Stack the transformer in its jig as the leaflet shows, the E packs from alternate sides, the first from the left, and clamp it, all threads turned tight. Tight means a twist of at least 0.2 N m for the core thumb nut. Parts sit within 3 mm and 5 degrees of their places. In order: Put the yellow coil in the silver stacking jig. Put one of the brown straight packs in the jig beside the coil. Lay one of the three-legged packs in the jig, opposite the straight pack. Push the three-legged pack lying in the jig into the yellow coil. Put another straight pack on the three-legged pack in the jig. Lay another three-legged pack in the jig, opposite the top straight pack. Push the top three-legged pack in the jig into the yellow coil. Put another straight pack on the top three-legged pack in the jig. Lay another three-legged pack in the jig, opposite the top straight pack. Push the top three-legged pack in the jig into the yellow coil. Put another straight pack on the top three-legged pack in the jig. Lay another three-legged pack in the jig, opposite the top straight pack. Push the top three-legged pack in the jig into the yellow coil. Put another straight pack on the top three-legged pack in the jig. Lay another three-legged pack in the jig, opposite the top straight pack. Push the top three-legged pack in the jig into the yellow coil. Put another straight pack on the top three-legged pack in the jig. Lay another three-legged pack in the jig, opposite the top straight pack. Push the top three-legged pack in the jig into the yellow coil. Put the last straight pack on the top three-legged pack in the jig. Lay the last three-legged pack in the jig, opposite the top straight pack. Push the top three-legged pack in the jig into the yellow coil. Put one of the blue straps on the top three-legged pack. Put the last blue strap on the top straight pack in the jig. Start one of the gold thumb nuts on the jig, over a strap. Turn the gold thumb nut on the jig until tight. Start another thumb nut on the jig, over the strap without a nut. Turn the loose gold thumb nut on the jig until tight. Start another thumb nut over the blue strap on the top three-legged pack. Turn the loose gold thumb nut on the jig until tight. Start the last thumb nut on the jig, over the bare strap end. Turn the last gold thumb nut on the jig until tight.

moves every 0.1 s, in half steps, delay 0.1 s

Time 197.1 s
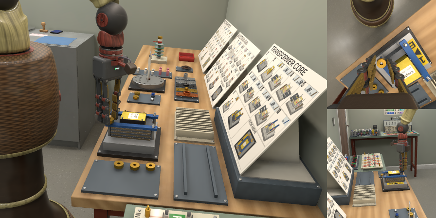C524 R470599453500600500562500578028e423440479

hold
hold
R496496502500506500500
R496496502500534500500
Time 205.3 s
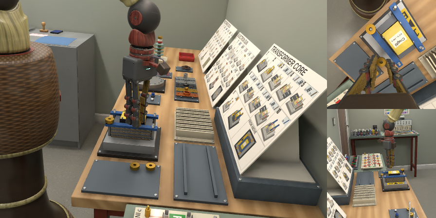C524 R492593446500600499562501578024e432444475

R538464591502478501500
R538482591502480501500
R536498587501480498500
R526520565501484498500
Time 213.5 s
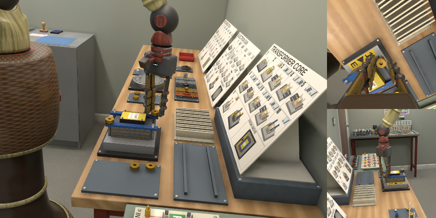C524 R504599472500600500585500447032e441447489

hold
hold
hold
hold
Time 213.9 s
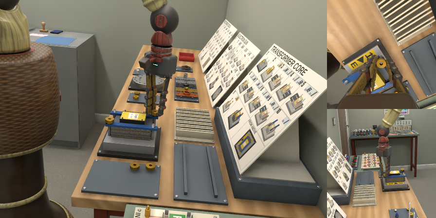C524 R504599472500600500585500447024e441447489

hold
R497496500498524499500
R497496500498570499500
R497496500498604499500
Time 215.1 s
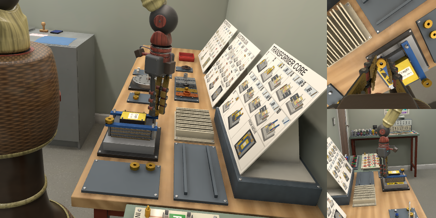C524 R504599471500600500437500422024e441447489

R500496503498620499500
R500496503498618499500
R500496503500618500500
R500496503500618500500
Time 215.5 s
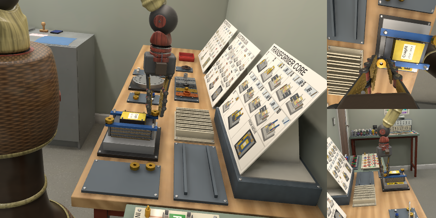C524 R504599471500600500400500496024e441447489

R500496503500618500500
R500496503498618499500
R502496501498618499500
R502496501498618499500
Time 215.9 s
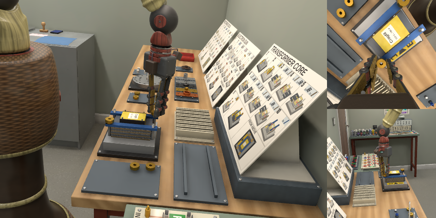C524 R503599472500600500431500573024e441448489

R502496501498618499500
R502496501498592499510
R502496501498548499508
hold
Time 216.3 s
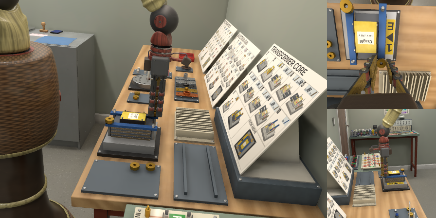C524 R504599472499600500503500600024e441448489

hold
hold
hold
hold
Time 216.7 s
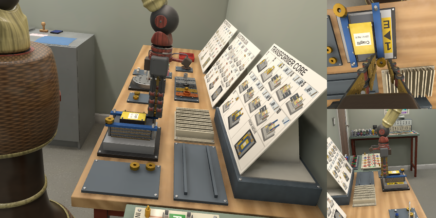C524 R504599472500600500509500600032e441448489

hold
R497490500500488500500
R497482500500466500500
R497480500500434500500
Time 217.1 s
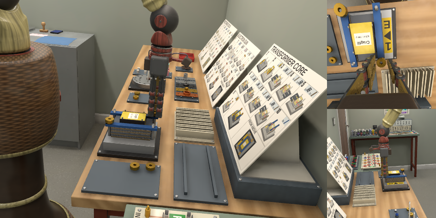C524 R504599472500600500506500600032e441448489

R497488500501404498500
R496496502501388498500
R497498500500382500500
R499496502500380500500
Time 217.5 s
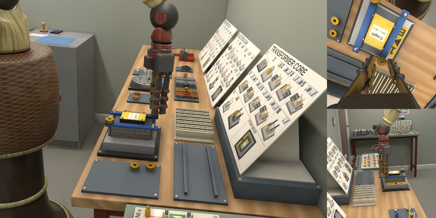C524 R504597472500600500447500585032e439446489

R499496502502378501500
R496496502502380501500
R497498500500380500500
R497496500501380498500
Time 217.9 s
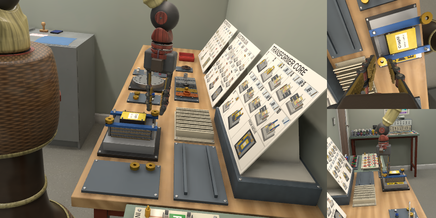C524 R504597472500600500401500515032e440446489

R496496502502380501500
R497496500500380500500
R499498502500378500500
R497496500500378500500
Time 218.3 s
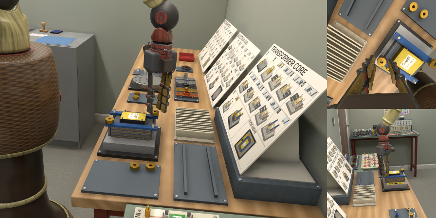C524 R504597472500600500424500435032e440446489

R497496500502380501500
R497496500502380501500
R497498500501380498500
R496498502501380498500
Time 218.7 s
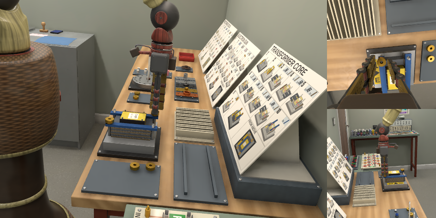C524 R504597472500600500501500400032e440447489

R496498502500380500500
R499502502500398500500
R499508502500428500500
R497510500500460500484
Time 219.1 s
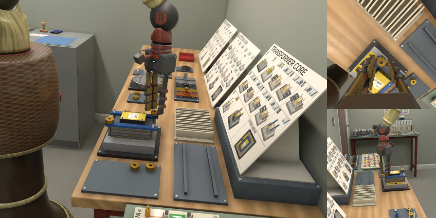C524 R504597472500600500574500433032e440447489

R497504500500484500500
hold
hold
hold
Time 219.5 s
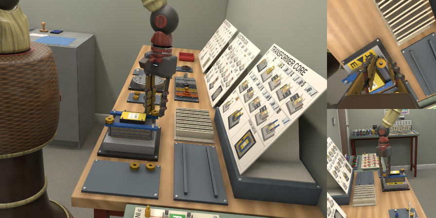C524 R504599472500600500585500447030e441448489

hold
hold
hold
R499494502500524500500
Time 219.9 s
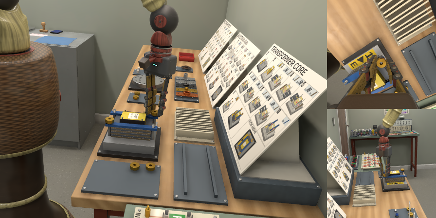C524 R504599472500600500585500447024e441448489

R499494502500570500500
R499496502498604499500
R499496502498618499500
R500496503498620499500
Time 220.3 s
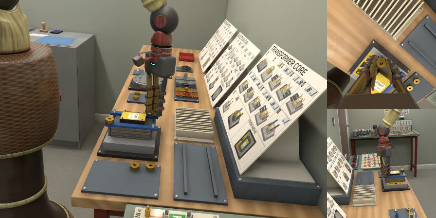C524 R504599471500600500556500417024e441448489

R500496503498620499500
R500496503498618499500
R500496503498618499500
R500496503498618499500
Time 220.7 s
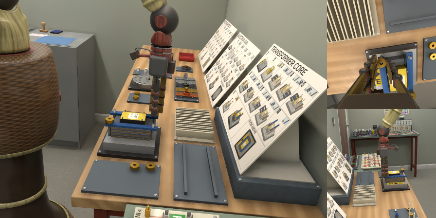C524 R504599472499600500475500403024e441448489

R500496503498620499500
R502496501498620499500
R502496501498620499500
R500496500497618497500
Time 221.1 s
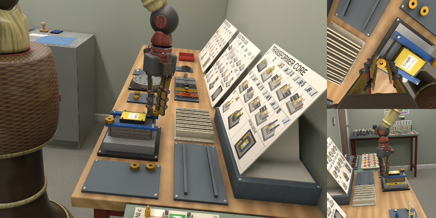C524 R504599472499600500411499455024e441448489

R500496500497618497500
R500496500498618499500
R500496500498620499500
R500496500498620499500
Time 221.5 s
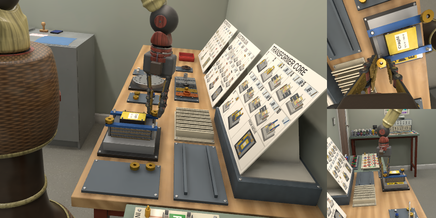C524 R504599472499600500407500537024e441448489

R500496500498620499500
R500496500498618499500
R499496502498618499500
R499496502498594499500
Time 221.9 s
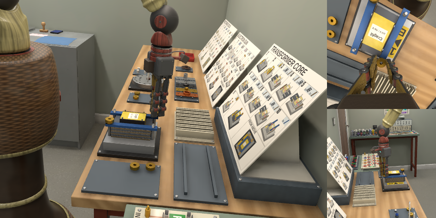C524 R504599472499600500467499594024e441448489

R499496502498550499490
hold
hold
hold
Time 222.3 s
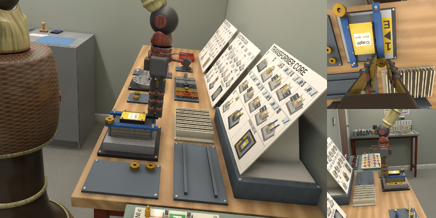C524 R504599472500600500509500600024e440448489

hold
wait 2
R499496502500500500510
R499496502500500500508
hold
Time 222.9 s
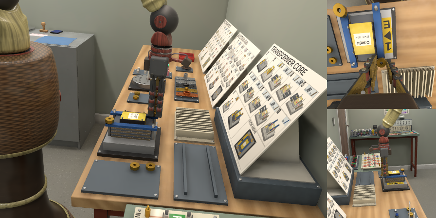C524 R504599472500600500509500600024e440448489

hold
hold
hold
R494492500500488500500
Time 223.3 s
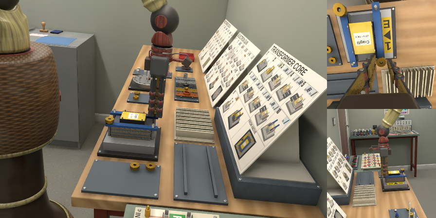C524 R504599472500600500509500600032e441448489

R494482500500464500500
R497480500500434500500
R497488500500406500500
R497496500501388498500
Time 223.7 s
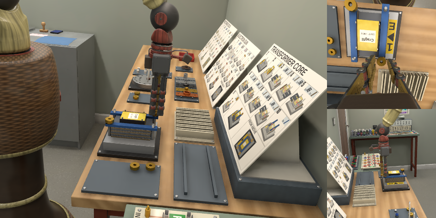C524 R504597472500600500484500599032e439447489

R497496500503380500500
R497496500502380501500
R499496502500380500500
R497496503500380500500
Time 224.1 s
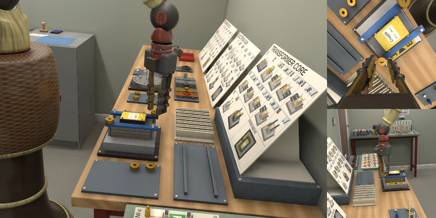C524 R504597471500600500417500555032e439447489

R496496502501380498500
R496496502503380500500
R497496500500378500500
R497496500500378500500
